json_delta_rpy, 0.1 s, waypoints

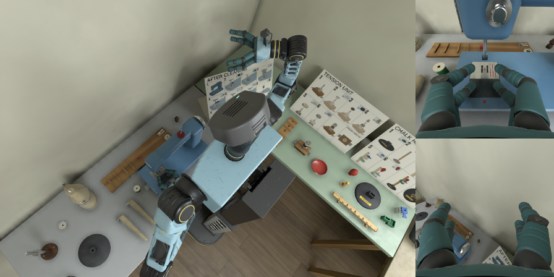R 304 -266 614, 78 56 -28, 61 -79 10, 112, tips 19 -66 131, 19 66 131, -19 66 131, -19 -66 131. L 249 149 90, 88 0 -47, 0 -100 0, 32, tips 19 24 131, 19 -24 131, -19 -24 132, -19 24 132. Base. Camera -2 308 1290, 18 -35 -92, -73 -68 12

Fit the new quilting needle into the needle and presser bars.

{"right": {"position": {"x": -1.2, "y": -0.1, "z": 0.2}}, "left": {"position": {"x": -7.3, "y": 0.3, "z": 9.6}, "rotation": {"roll": 0.0, "pitch": -0.2, "yaw": 0.0}, "grip": 0.29, "thumb": {"thumb_x": 0.0, "thumb_y": 0.2, "thumb_z": 0.0}, "index": {"index_x": 0.0, "index_y": -0.5, "index_z": 0.7}, "middle": {"middle_x": 0.0, "middle_y": -0.7, "middle_z": -0.9}, "ring": {"ring_x": 0.0, "ring_y": -0.3, "ring_z": 0.0}}, "base": {"forward": 0.5, "left": -0.7, "turn_left": 0.0}}
